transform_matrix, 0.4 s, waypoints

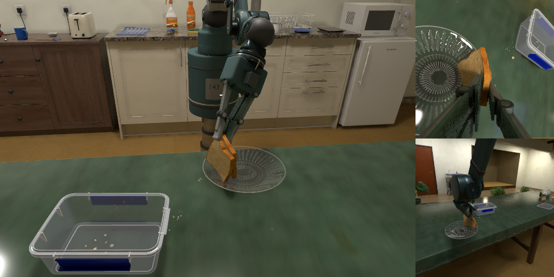R 882 -92 124, 43 -39 -81, 19 -84 51, 13. Camera 1585 -212 491, -88 10 -47, 11 99 0
matrix: 0.882 0.191 0.431 0.882 0.374 -0.839 -0.394 -0.092 0.286 0.509 -0.812 0.124; gripper: 0.013

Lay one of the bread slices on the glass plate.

matrix: 0.874 0.153 0.461 0.866 0.429 -0.687 -0.587 -0.020 0.227 0.711 -0.666 0.088; gripper: 0.012
